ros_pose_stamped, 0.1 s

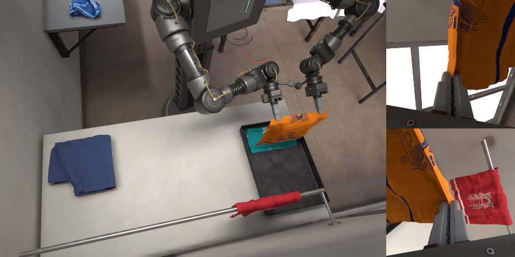R 557 41 1127, 89 -17 -43, 38 -27 89, 2. L 612 239 1128, 89 -17 -43, -38 27 -89, 2. Base. Camera 790 -565 2089, -33 24 -91, 45 89 7
right_pose: {position: {x: 0.5572, y: 0.0407, z: 1.1271}, orientation: {x: 0.700, y: 0.474, z: 0.379, w: 0.376}}
right_gripper: {position: 0.0023}
left_pose: {position: {x: 0.6122, y: 0.2395, z: 1.1276}, orientation: {x: -0.476, y: 0.700, z: -0.376, w: 0.378}}
left_gripper: {position: 0.0022}
base: {forward: 0.0000, left: 0.0000, turn_left: 0.000}

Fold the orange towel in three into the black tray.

right_pose: {position: {x: 0.5572, y: 0.0403, z: 1.1272}, orientation: {x: 0.700, y: 0.474, z: 0.379, w: 0.376}}
right_gripper: {position: 0.0004}
left_pose: {position: {x: 0.6123, y: 0.2397, z: 1.1276}, orientation: {x: -0.476, y: 0.699, z: -0.375, w: 0.379}}
left_gripper: {position: 0.0000}
